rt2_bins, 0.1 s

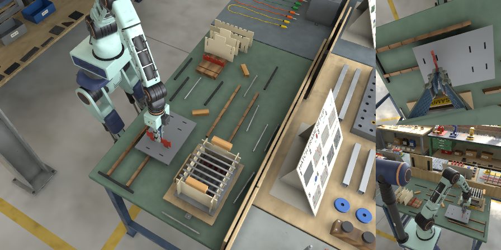R 447 -226 86, 0 -5 -100, 0 100 -5, 3. Base. Camera 928 -806 1231, -29 50 -82, 87 50 0

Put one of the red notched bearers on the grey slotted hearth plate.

0 129 129 126 128 128 128 255 128 128 128
